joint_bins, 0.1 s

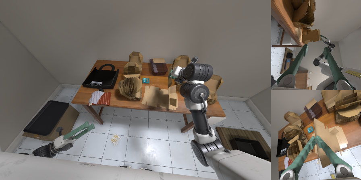R joints 44 5 -21 119 22 -97 -160, 638 -190 340, 68 10 -72, -20 -93 -32, 0. L joints -22 26 20 106 -52 43 -93, 300 298 207, 65 -76 9, -15 -1 99, 60. Torso joints 522. Head 6 52. Camera 160 7 768, 62 6 -78, 10 -100 0

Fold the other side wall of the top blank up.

123 124 138 120 95 139 143 0 128 128 128 128 128 128 128 124 128 128 128
